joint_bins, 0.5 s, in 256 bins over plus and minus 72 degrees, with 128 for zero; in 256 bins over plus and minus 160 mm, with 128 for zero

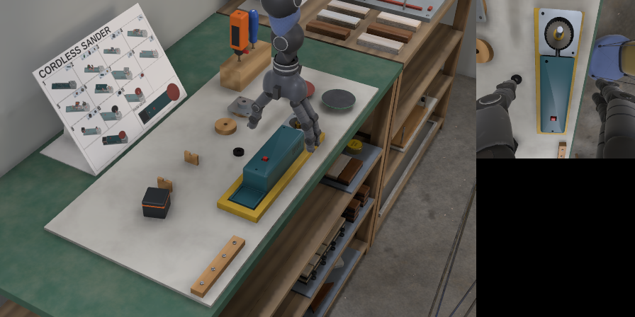R joints 94 41 -125 118 -58 -12 2, 601 -217 111, 0 2 -100, -94 33 1, 148, tips 0 -86 178, 15 85 180, -15 85 180. Torso joints 926. Base. Camera 438 1167 1158, 15 -76 -63, -98 -19 0

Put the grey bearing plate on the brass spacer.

130 129 129 129 127 129 128 238 128 135 127 128 120 128 128 122 128 128 128 128 128
